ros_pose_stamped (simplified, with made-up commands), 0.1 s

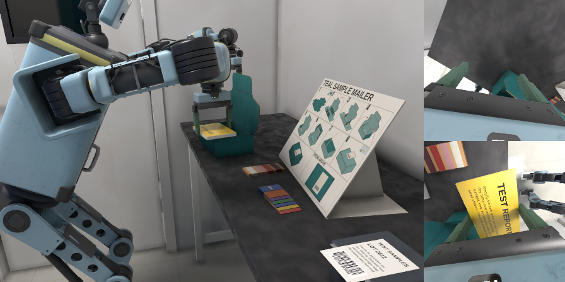R 461 -89 950, 0 -1 -100, -99 -14 0, 99. L 622 290 1032, 0 0 -100, 43 -90 1, 110. Base. Camera 248 -1120 1235, 19 94 -30, 98 -21 -5
right_pose: {position: {x: 0.4611, y: -0.0889, z: 0.9498}, orientation: {x: 0.755, y: -0.655, z: 0.003, w: 0.002}}
right_gripper: {position: 0.0995}
left_pose: {position: {x: 0.6218, y: 0.2897, z: 1.0319}, orientation: {x: 0.976, y: 0.219, z: 0.002, w: 0.002}}
left_gripper: {position: 0.1099}
base: {forward: 0.0000, left: 0.0000, turn_left: 0.000}

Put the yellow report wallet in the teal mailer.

right_pose: {position: {x: 0.4809, y: -0.0269, z: 0.9468}, orientation: {x: 0.747, y: -0.665, z: 0.006, w: -0.001}}
right_gripper: {position: 0.0959}
left_pose: {position: {x: 0.6215, y: 0.2899, z: 1.0321}, orientation: {x: 0.976, y: 0.219, z: 0.002, w: 0.003}}
base: {forward: 0.0000, left: -0.0002, turn_left: 0.000}
